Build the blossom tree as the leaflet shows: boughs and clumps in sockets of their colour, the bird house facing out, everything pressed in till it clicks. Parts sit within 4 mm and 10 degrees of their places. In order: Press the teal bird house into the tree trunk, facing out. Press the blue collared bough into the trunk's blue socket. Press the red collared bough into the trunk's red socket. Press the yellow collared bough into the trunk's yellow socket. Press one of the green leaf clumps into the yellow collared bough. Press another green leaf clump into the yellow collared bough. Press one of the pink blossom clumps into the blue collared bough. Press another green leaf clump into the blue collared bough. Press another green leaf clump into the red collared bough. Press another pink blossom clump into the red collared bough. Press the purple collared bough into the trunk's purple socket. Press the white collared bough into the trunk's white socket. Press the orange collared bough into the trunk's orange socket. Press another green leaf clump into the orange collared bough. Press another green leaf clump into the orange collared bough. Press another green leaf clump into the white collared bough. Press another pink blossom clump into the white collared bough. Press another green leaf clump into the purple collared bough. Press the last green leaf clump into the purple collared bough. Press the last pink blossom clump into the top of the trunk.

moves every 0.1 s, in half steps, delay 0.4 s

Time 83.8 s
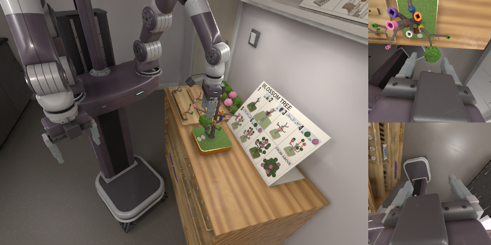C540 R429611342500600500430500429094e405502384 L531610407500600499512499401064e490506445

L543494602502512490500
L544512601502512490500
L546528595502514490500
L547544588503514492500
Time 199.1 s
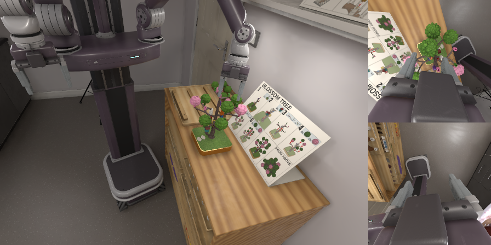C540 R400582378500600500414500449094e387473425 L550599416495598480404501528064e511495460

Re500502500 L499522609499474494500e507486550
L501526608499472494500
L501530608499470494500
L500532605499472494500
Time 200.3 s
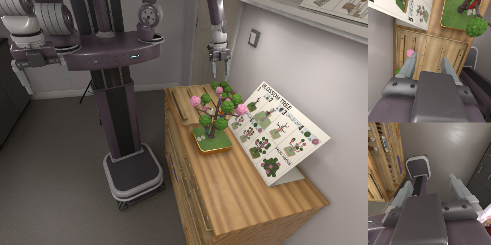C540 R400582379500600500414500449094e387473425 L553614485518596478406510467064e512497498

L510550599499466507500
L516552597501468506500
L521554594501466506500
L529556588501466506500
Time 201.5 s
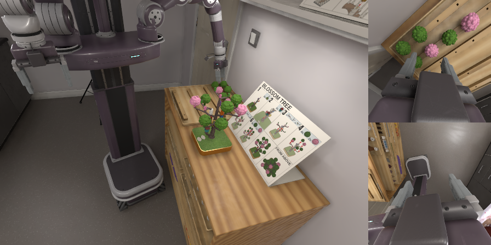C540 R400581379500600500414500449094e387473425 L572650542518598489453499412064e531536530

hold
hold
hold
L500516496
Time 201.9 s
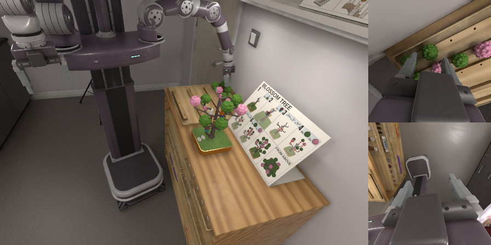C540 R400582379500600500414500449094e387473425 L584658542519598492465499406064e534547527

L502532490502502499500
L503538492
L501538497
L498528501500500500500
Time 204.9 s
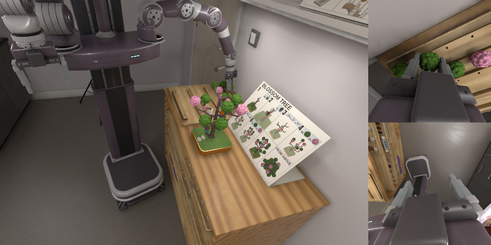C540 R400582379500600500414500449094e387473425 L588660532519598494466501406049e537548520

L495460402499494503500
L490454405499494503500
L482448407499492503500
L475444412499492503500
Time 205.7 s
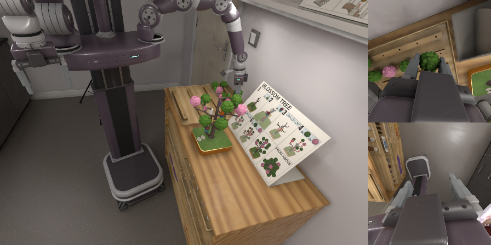C540 R400582379500600500414500449094e387473425 L587645491518598497477501403049e540530495

L456428432500486500500
L454428433500486500500
L453428436498486501500
L453428436498484501500
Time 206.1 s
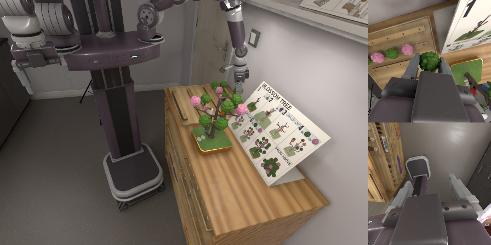C540 R400582379500600500414500449094e387473425 L578629472518598499486501401049e532512480

L453428436498484501500
L454430433497484499500
L458432427497484499500
L462438425498486501500
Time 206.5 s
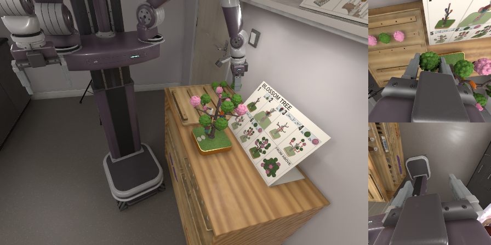C540 R400582378500600500414500449094e387473425 L569613457519598501497501400049e520499471

L471446416498486501500
L481458411497488499500
L498474408497492499500
L511492412498496501500
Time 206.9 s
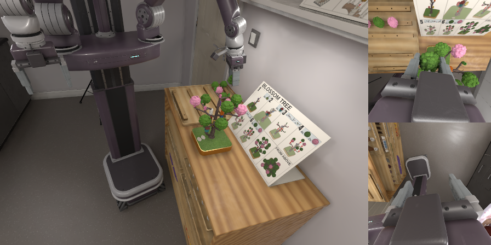C540 R400582378500600500414500449094e387473425 L560598441520598502509500400049e508490465

L517502434
L514506460497500499500
L507502483
hold
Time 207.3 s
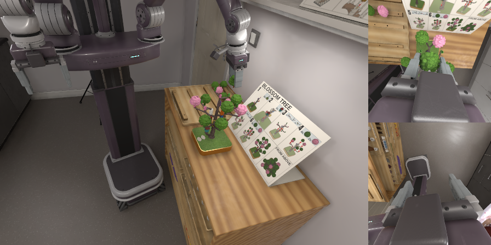C540 R400582378500600500414500449094e387473425 L558593421520598503516500401049e506492455

hold
hold
hold
hold
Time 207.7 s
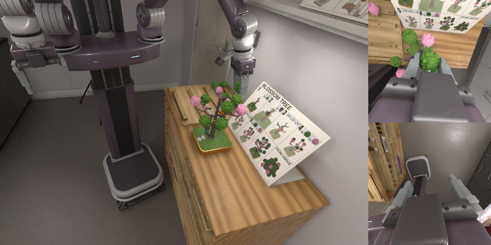C540 R400582378500600500414500449094e387473425 L560594416520598502516499401049e507495452

hold
L499498503
hold
L499498503
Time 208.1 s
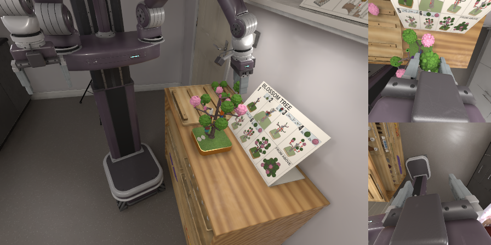C540 R400582378500600500414500449094e387473425 L560594416520598502516499401049e507496452

hold
hold
hold
hold
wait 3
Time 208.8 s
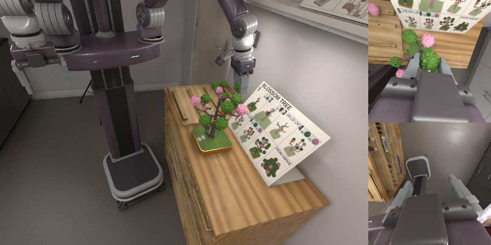C540 R400582378500600500414500449094e387473425 L561594416520598502516499401049e507496452

L504516498
L509534496501500502500
L507540497
L504540498
L501532502
L499524503
L496520502
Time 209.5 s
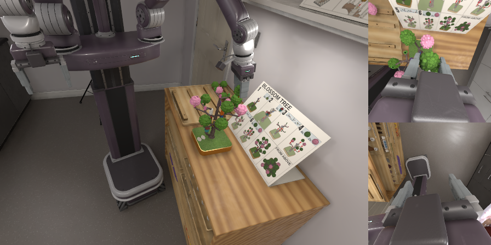C540 R400582378500600500414500449094e387473425 L562600415519598503516500401049e510500450

L496520502
L498520501
L498518501
L498518501
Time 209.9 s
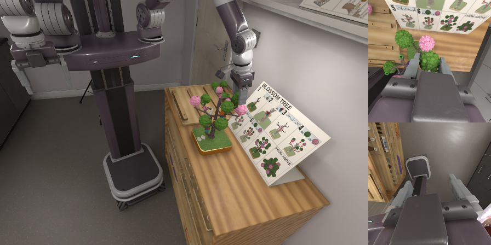C540 R400582379500600500414500449094e387473425 L562607415519598503516500401049e512504449

hold
hold
L499506503
L499496503
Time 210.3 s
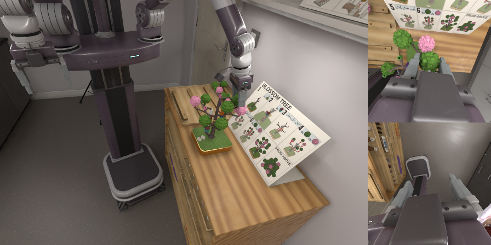C540 R400582379500600500414500449094e387473425 L562608415520598503516499401049e513506448

L499494503
L498492501
hold
hold
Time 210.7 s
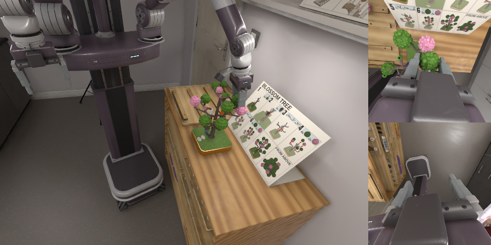C540 R400582378500600500414500449094e387473425 L562608415520598503516500401049e512505448

L498492501500500500515
hold
hold
L497500504
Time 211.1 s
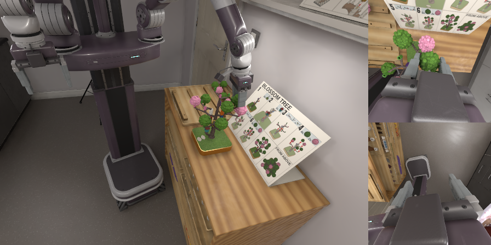C540 R400582378500600500414500449094e387473425 L562608415520598503516500401049e512505448

L497498504
L494480501
L491460504
L489446532501504502500
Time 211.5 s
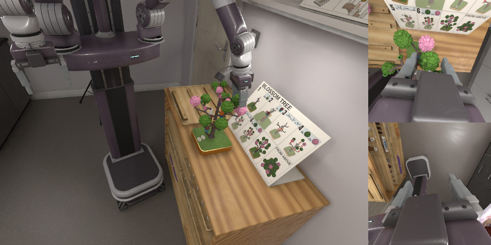C540 R400582379500600500414500449094e387473425 L562608415520598503516500401064e512504448

L489442565499510503500
L494464589500514504500
L500492602503516505500
L506518604503520505500
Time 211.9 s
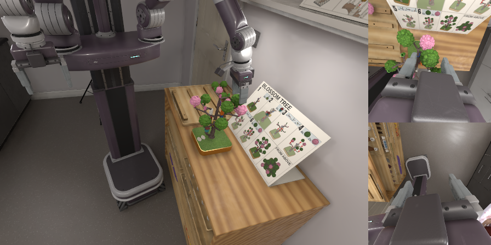C540 R400582378500600500414500449094e387473425 L561602416520598503516500401064e511501450

L509538600503522505500
L510552593503524505500
L511560586501524506500
L513568578501524506500
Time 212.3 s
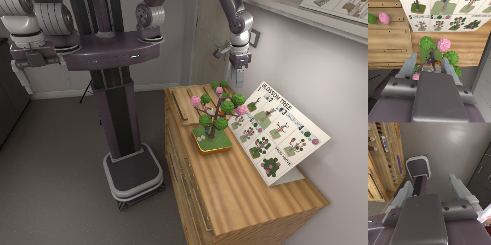C540 R400582379500600500414500449094e387473425 L561597438516599500502500400064e510491464

L515576573503526505500
L520580568503528505500
L523582566502528504500
L523582566502528504500
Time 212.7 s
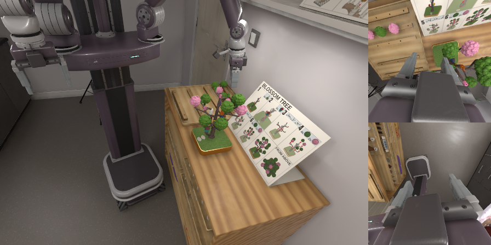C540 R400582378500600500414500449094e387473425 L564608455512599498486500401064e516494471

L523578566504526503500
L525574570503526501500
L525570575503528501500
L524566582503528501500
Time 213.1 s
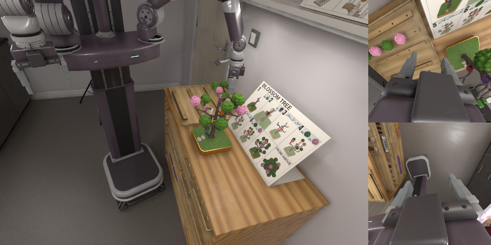C540 R400582378500600500414500449094e387473425 L570629471506600497462499407064e531511480

L519558586503526501500
L511550592504526500500
L503542598504526500500
L489534596504524500500
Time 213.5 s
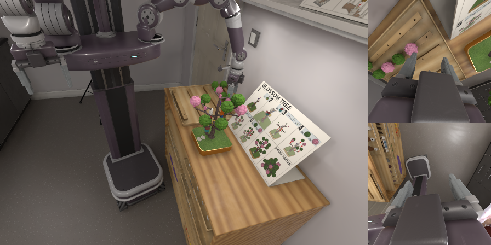C540 R400582379500600500414500449094e387473425 L576645487502600497444499417064e538528491

L478528588504522500500
L477518567504516500500
L476510543504508500500
L484504521503504501500
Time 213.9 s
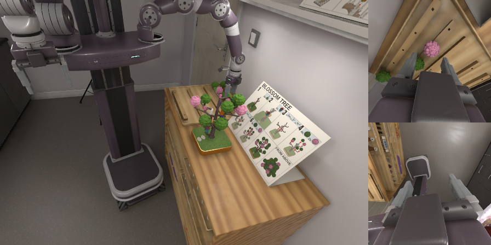C540 R400582379500600500414500449094e387473425 L578654505501600498430499429064e540537501

hold
hold
hold
hold
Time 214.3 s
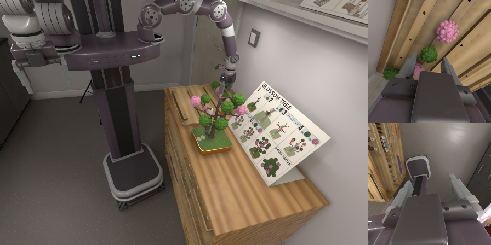C540 R400582379500600500414500449094e387473425 L573658518500600500423500436064e538540510

hold
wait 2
L496514500
L496530500
L498536501
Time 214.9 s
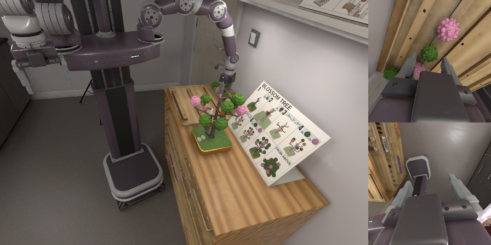C540 R400582379500600500414500449094e387473425 L573658518500600500423500436064e538540510

L500536500
L498528501
L498516501
L497506499
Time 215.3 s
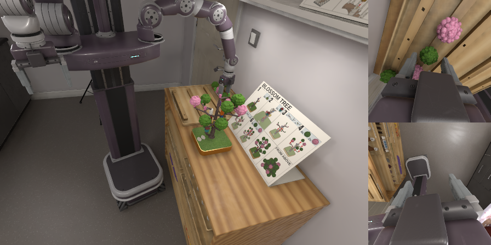C540 R400582379500600500414500449094e387473425 L573664518499600500423499436064e539546511

hold
hold
L500498500500500500460
L498498501500500500460
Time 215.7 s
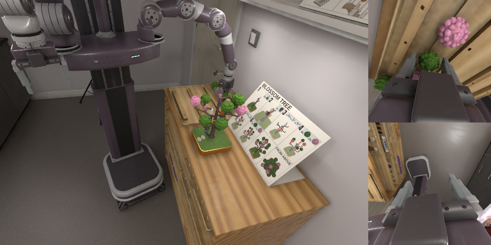C540 R400582379500600500414500449094e387473425 L573669518499600500423499436064e539550511

L498498501500500500460
L497498499500500500490
L497498499500500500490
L498498501500500500490
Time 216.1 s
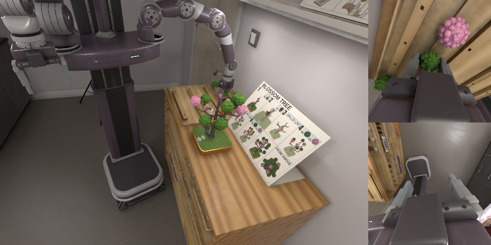C540 R400582379500600500414500449094e387473425 L573669518499600500423500436049e539551511

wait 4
L497476499
L497452493
L492442460
L484440426499500503500
L477440411500498504500
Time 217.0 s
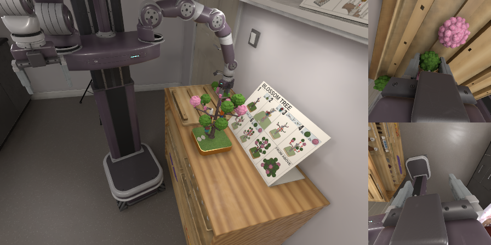C540 R400582379500600500414500449094e387473425 L573669518499600500423499436049e539551511

L473442408
L468440411499498507500
L464436415499498507500
L460432417499498507500
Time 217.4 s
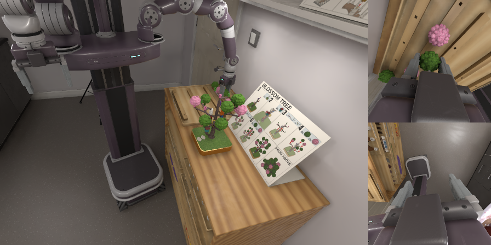C540 R400582379500600500414500449094e387473425 L571656508499600501423500436049e539534501

L455430422499496507500
L454428427498498505500
L450426429497500504500
L447426432497500504500
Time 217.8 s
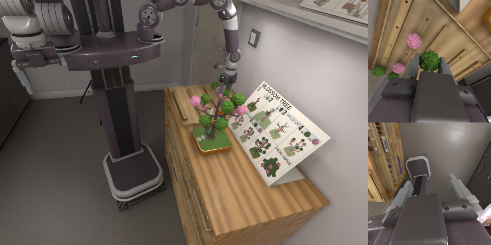C540 R401582379500600500414499449094e387473425 L564642489496600501424498435049e534520488

L446424435497500504500
L445426438496500502500
L445428438496502502500
L445428431496504500500
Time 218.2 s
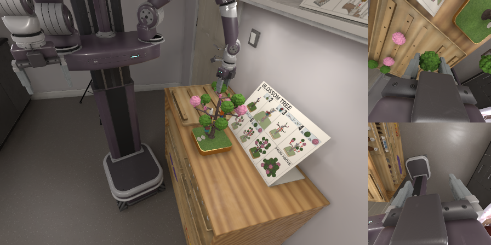C540 R400582379500600500414500449094e387473425 L556629475494600501425496434049e528508480

L447434428
L449446418497502499500
L454456409497504499500
L458474409496502500500
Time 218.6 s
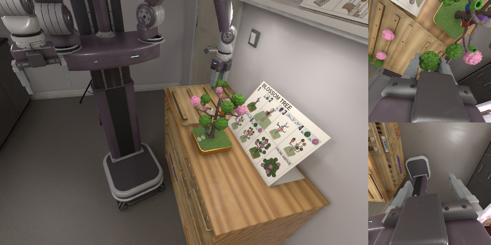C540 R400582379500600500414500449094e387473425 L544612461494600500425496434049e515494473

L464488413496502500500
L473498431
L481502456
L490500478
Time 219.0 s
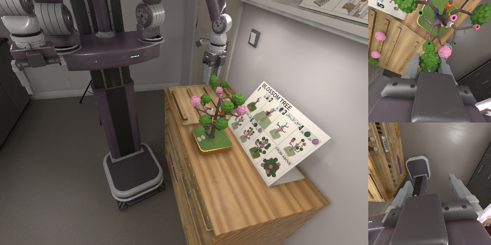C540 R400582379500600500414500449094e387473425 L533600443496600499423497436049e502486467

hold
hold
hold
hold
